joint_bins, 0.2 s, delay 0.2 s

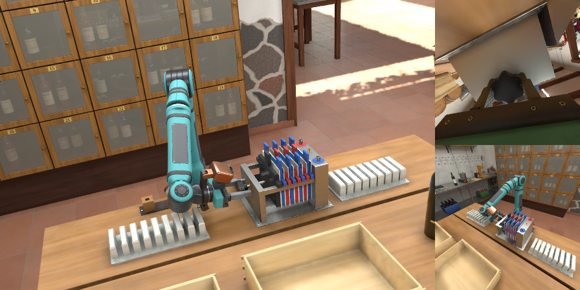R joints 3 -5 122 75 101 -108, 516 189 996, -22 96 -14, -96 -20 19, 50. Base. Camera 1771 102 1829, -89 1 -46, 7 99 -12

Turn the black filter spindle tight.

127 131 128 132 137 210 92 128 128 128
